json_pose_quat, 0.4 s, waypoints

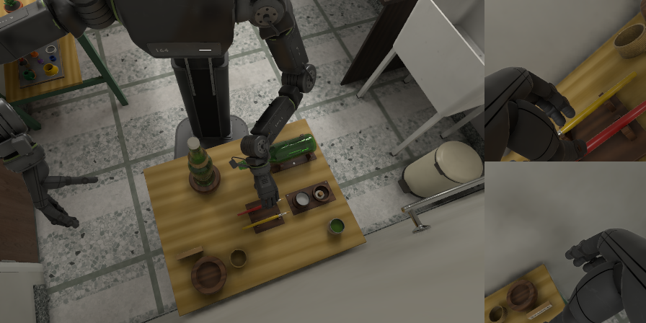R 548 -189 422, 11 75 -65, 84 -42 -34, 81, tips 13 -10 103, 18 89 104, 3 90 105, -11 90 102, -24 88 86. L 474 217 72, 25 6 -97, -92 -30 -26, 25, tips 13 -21 104, 18 -58 106, 3 -58 105, -10 -58 102, -23 -60 92. Base. Camera 692 121 998, -36 3 -93, 3 100 2
{"right": {"position": [0.548, -0.189, 0.422], "rotation": [0.337, -0.808, -0.418, -0.242], "gripper": 0.081, "thumb": [0.013, -0.010, 0.103], "index": [0.018, 0.089, 0.104], "middle": [0.003, 0.090, 0.105], "ring": [-0.011, 0.090, 0.102], "little": [-0.024, 0.088, 0.086]}, "left": {"position": [0.474, 0.217, 0.072], "rotation": [0.100, -0.800, 0.585, -0.085], "gripper": 0.025, "thumb": [0.013, -0.021, 0.104], "index": [0.018, -0.058, 0.106], "middle": [0.003, -0.058, 0.105], "ring": [-0.010, -0.058, 0.102], "little": [-0.023, -0.060, 0.092]}, "base": [0.000, 0.000, 0.000]}

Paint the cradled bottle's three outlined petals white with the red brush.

{"left": {"position": [0.481, 0.219, 0.029], "rotation": [0.100, -0.800, 0.585, -0.084], "thumb": [0.013, -0.021, 0.105], "index": [0.018, -0.058, 0.105]}}
